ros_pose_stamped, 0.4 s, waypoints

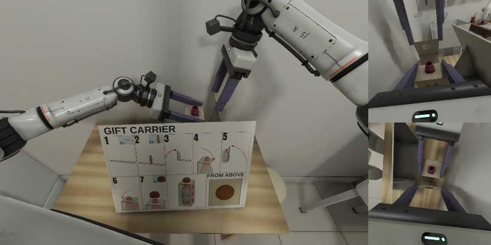R 549 17 255, -5 18 -98, 97 25 0, 80. L 535 68 184, 23 -89 -39, -97 -25 0, 79. Base. Head 15 49. Camera 145 20 578, 64 17 -75, 26 -97 0
right_pose: {position: {x: 0.5489, y: 0.0166, z: 0.2551}, orientation: {x: -0.609, y: -0.788, z: -0.058, w: 0.074}}
right_gripper: {position: 0.0797}
left_pose: {position: {x: 0.5355, y: 0.0677, z: 0.1842}, orientation: {x: 0.658, y: -0.510, z: 0.438, w: 0.339}}
left_gripper: {position: 0.0794}
base: {forward: 0.0000, left: 0.0000, turn_left: 0.000}
head: {pan: 0.259, tilt: 0.851}

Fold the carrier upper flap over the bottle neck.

right_pose: {position: {x: 0.5365, y: 0.0635, z: 0.2496}, orientation: {x: -0.606, y: -0.787, z: -0.072, w: 0.091}}
right_gripper: {position: 0.0764}
left_pose: {position: {x: 0.5346, y: 0.0676, z: 0.1801}, orientation: {x: 0.654, y: -0.512, z: 0.439, w: 0.343}}
left_gripper: {position: 0.0772}
base: {forward: -0.0001, left: 0.0000, turn_left: 0.000}
head: {pan: 0.256, tilt: 0.850}
